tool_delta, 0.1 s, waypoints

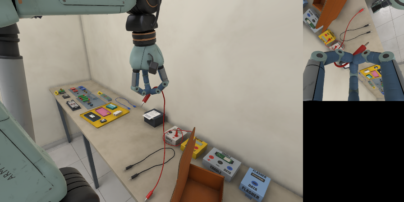R -5 178 427, 8 99 13, -95 4 31, 1, tips 0 -9 132, 5 3 129, -9 6 132. Base. Camera 629, 0 43 90, 100 -1 0

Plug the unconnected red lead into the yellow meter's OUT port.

R492495447506490496499t500505497i498498499m506496495 B500500500
